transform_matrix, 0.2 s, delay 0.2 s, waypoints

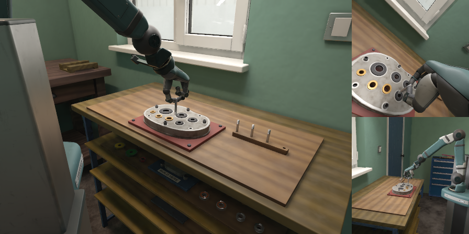R 255 -395 120, 0 -1 -100, 42 -91 0, 0, tips 17 35 106, 19 54 108, 6 43 65. Base. Camera -421 -224 385, 88 -22 -41, -24 -97 1
matrix: 0.908 0.420 -0.003 0.255 0.420 -0.908 -0.007 -0.395 -0.006 0.005 -1.000 0.120; gripper: 0.000; thumb: 0.017 0.035 0.106; index: 0.019 0.054 0.108; middle: 0.006 0.043 0.065
base: 0.000 0.000 0.000

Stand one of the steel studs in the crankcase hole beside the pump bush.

matrix: 0.854 0.520 0.002 0.312 0.520 -0.854 0.001 -0.328 0.002 0.000 -1.000 0.114; thumb: 0.018 0.038 0.104; index: 0.019 0.051 0.106; middle: 0.006 0.044 0.065
base: 0.000 0.000 -0.001
